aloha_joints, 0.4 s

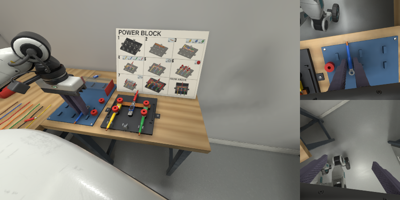R joints 143 68 -106 113 -59 112 -110, 331 -328 186, 0 0 -100, -36 -93 0, 128. L joints -40 75 61 132 -85 112 48, 263 417 19, 0 0 -100, -28 96 0, 20. Torso joints 274. Base. Camera 143 34 365, 63 30 -71, 43 -90 0
[-0.706, 1.312, 1.061, 2.308, -1.488, 1.956, 0.834, 0.15, 2.489, 1.186, -1.858, 1.969, -1.023, 1.956, -1.926, 1.00, 0.274, 0.000, 0.000, 0.000]

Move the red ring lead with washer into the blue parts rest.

[-0.670, 1.357, 1.086, 2.291, -1.427, 1.987, 0.824, 0.15, 2.489, 1.186, -1.858, 1.969, -1.024, 1.956, -1.926, 1.00, 0.274, 0.000, 0.000, 0.000]
